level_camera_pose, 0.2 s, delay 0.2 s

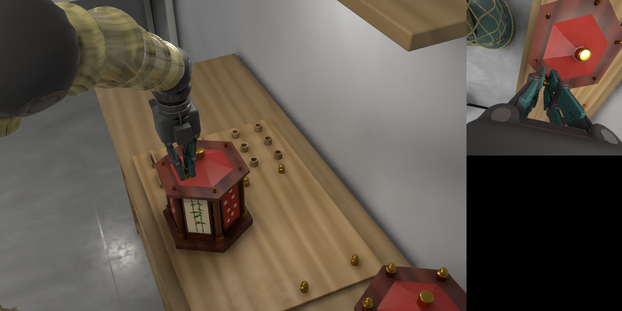R -139 708 806, 1 100 -1, 93 0 37, 10. Base. Camera 974, -3 65 76, 100 5 0
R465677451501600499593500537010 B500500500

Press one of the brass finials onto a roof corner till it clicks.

R458681453500600499593500537000
